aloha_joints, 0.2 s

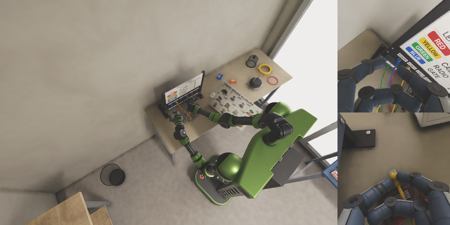R joints -12 31 47 130 56 29, 674 -246 879, -10 -57 -82, -99 16 1, 0, tips 0 -9 146, 12 12 144, -12 -22 98. L joints -3 5 115 -123 52 -87, 661 95 1151, 81 -21 -55, 14 -83 53, 0, tips 0 13 146, 12 -21 146, -12 22 97. Torso joints 728. Base. Camera 146 537 2552, 35 -27 -89, -68 -73 -5
[-0.051, 0.088, 2.001, -2.152, 0.912, -1.520, 0.00, 0.000, 0.013, 0.146, 0.012, -0.021, 0.146, -0.012, 0.022, 0.097, -0.204, 0.549, 0.819, 2.263, 0.983, 0.504, 0.00, 0.000, -0.009, 0.146, 0.012, 0.012, 0.144, -0.012, -0.022, 0.098, 0.728, 0.000, 0.000, 0.000]

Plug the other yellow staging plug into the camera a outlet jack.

[-0.051, 0.088, 2.001, -2.152, 0.911, -1.520, 0.00, 0.000, 0.013, 0.146, 0.012, -0.022, 0.146, -0.012, 0.022, 0.097, -0.196, 0.528, 0.901, 2.294, 1.017, 0.444, 0.00, 0.000, 0.018, 0.129, 0.012, -0.018, 0.127, -0.012, -0.022, 0.097, 0.728, 0.000, 0.000, 0.000]
